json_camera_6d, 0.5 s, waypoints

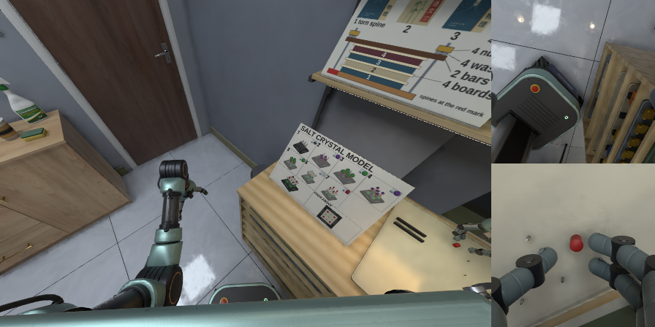R 791 285 583, 0 65 76, -19 -74 64, 26, tips 0 -22 146, 12 20 147, -12 21 147. L -233 176 714, 0 66 75, 65 -57 50, 126, tips 0 75 145, 12 -74 147, -12 -74 147. Base. Camera 1459, 0 -66 -76
{"right": {"position": [0.791, 0.285, 0.583], "rotation": [-0.982, 0.142, -0.122, -0.187, -0.744, 0.642], "gripper": 0.026, "thumb": [0.000, -0.022, 0.146], "index": [0.012, 0.020, 0.147], "middle": [-0.012, 0.021, 0.147]}, "left": {"position": [-0.233, 0.176, 0.714], "rotation": [-0.759, -0.489, 0.429, 0.651, -0.574, 0.497], "gripper": 0.126, "thumb": [0.000, 0.075, 0.145], "index": [0.012, -0.074, 0.147], "middle": [-0.012, -0.074, 0.147]}, "base": [0.000, 0.000, 0.000]}

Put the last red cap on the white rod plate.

{"right": {"position": [0.793, 0.298, 0.598], "rotation": [-0.982, 0.142, -0.122, -0.187, -0.743, 0.642], "gripper": 0.019, "thumb": [0.000, -0.020, 0.145], "index": [0.012, 0.018, 0.146], "middle": [-0.012, 0.018, 0.146]}, "left": {"position": [-0.232, 0.176, 0.713], "rotation": [-0.759, -0.488, 0.430, 0.651, -0.574, 0.497], "gripper": 0.126, "thumb": [0.000, 0.075, 0.145], "index": [0.012, -0.074, 0.147], "middle": [-0.012, -0.074, 0.147]}, "base": [0.000, 0.000, 0.001]}
